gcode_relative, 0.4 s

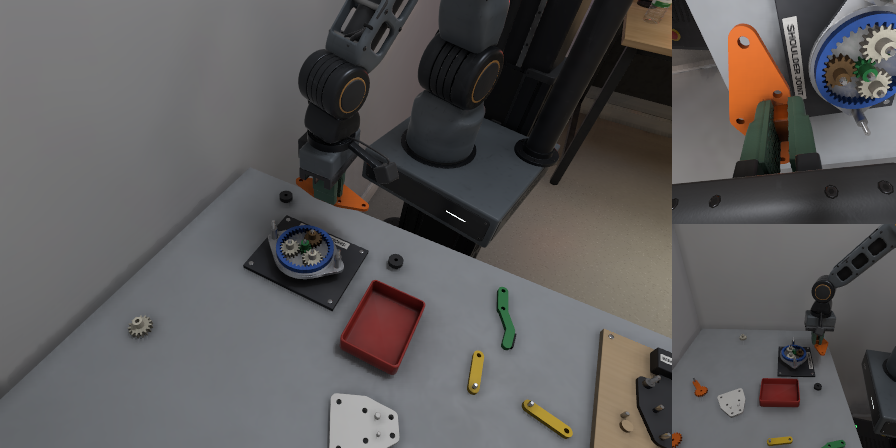R 374 -35 105, 0 0 -100, 98 22 0, 11. Base. Camera 758 279 566, -54 -41 -74, -65 76 5

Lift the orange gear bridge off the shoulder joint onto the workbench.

G91 G1 X-15.4 Y-3.2 Z-65.0 A0.0 B0.0 C0.0 S6.9
